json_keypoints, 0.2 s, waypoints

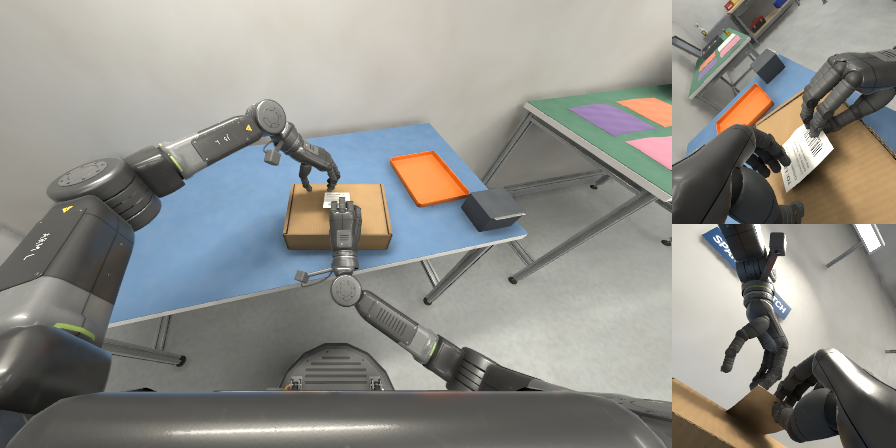R 480 -4 928, 94 1 -34, 34 1 94, 0, tips 16 42 123, 21 55 125, 4 55 125, -12 51 122, -28 53 109. L 545 47 943, 0 -1 -100, -7 100 -1, 42, tips 15 -18 124, 21 -75 125, 4 -75 125, -12 -76 121, -27 -78 110. Base. Head 0 52. Camera 81 1 1391, 60 0 -80, 0 -100 0
{"right": {"points": [367.0, -5.5, 968.9, 476.5, -4.5, 918.8, 483.3, -4.3, 937.6], "thumb": [16.2, 42.4, 122.7], "index": [21.2, 55.1, 124.7], "middle": [4.3, 55.3, 124.8], "ring": [-12.0, 51.2, 121.5], "little": [-27.6, 52.9, 109.5]}, "left": {"points": [545.1, 47.3, 1062.9, 542.8, 77.4, 942.8, 546.9, 15.9, 943.1], "thumb": [14.7, -18.4, 124.2], "index": [20.9, -74.9, 125.2], "middle": [3.8, -75.3, 125.3], "ring": [-12.2, -75.9, 121.3], "little": [-27.4, -77.9, 109.5]}, "base": [0.0, 0.0, 0.000], "head": [-0.001, 0.901]}

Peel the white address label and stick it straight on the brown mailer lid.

{"right": {"points": [368.0, -6.0, 969.5, 473.1, -5.0, 910.7, 481.5, -4.8, 929.2], "thumb": [16.1, 44.8, 121.8], "index": [21.0, 53.9, 124.5], "middle": [4.3, 54.9, 124.7], "ring": [-12.1, 51.1, 121.5], "little": [-27.9, 53.6, 109.4]}, "left": {"points": [542.9, 26.9, 1060.8, 540.8, 56.8, 940.6, 544.9, -4.6, 941.0], "thumb": [14.5, -17.9, 123.9], "index": [20.9, -75.0, 125.2], "middle": [3.8, -75.9, 126.0], "ring": [-12.3, -75.7, 121.3], "little": [-27.4, -77.7, 109.5]}, "base": [-0.1, 0.2, 0.000]}
